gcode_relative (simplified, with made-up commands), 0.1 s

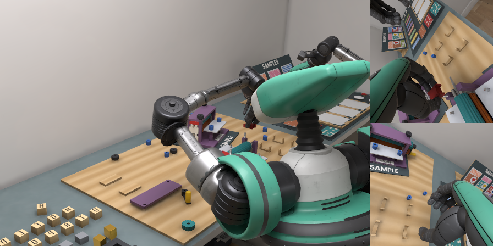R 569 -361 1051, -1 0 -100, 100 8 -1, 45, tips 15 17 124, 21 77 126, 4 77 126, -13 76 122, -27 79 109. L 534 -143 987, 32 13 -94, -37 93 1, 19, tips 15 -30 124, 21 -63 125, 4 -63 126, -12 -57 122, -28 -60 109. Base. Camera -663 769 1566, 82 -45 -37, -47 -88 2

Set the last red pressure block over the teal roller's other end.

T1 G91 G1 X0.0 Y0.0 Z0.0 A0.0 B0.0 C0.0 S45.4
T2 G91 G1 X-0.3 Y-0.2 Z-9.1 A0.0 B0.0 C0.0 S3.6
